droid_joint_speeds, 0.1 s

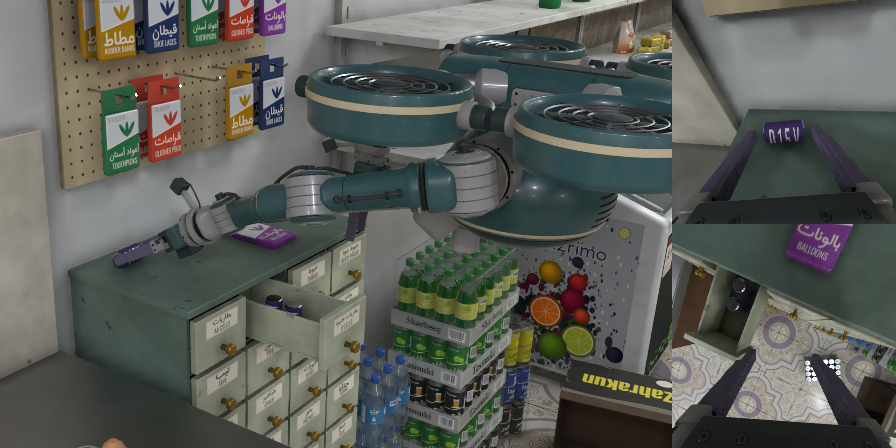R joints 81 22 -76 101 -98 92 59, 340 -25 169, 8 15 -99, 32 -94 -12, 80. L joints 79 25 -109 45 27 -26 -94, 642 263 137, 87 14 -47, 16 -99 0, 80. Torso joints 676. Camera -475 1342 752, 50 -80 -34, -84 -54 4

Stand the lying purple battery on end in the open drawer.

[0.00, 0.00, 0.00, 0.00, 0.00, 0.00, 0.00, 0.00, -0.16, -0.39, -0.11, -0.87, 0.61, 0.44, -0.51, 0.00, 0.000]
